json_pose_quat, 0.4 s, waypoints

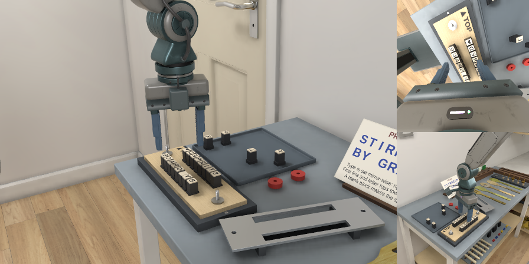R 502 30 90, -1 1 -100, 98 -18 -1, 66. Base. Camera 283 -721 440, 30 87 -39, 94 -34 -5
{"arm": {"position": [0.502, 0.030, 0.090], "rotation": [0.005, -0.769, -0.639, 0.001], "gripper": 0.066}, "base": [0.000, 0.000, 0.000]}

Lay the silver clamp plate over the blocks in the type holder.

{"arm": {"position": [0.543, -0.049, 0.091], "rotation": [0.005, -0.910, -0.415, 0.002], "gripper": 0.092}}
